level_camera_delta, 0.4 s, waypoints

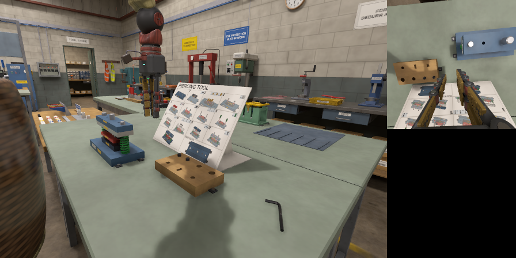R -136 119 658, 0 100 1, -62 -1 79, 28. Base. Camera 1178, 1 26 96, 100 -2 0

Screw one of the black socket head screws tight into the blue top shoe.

R576547470499424499500 B500500500
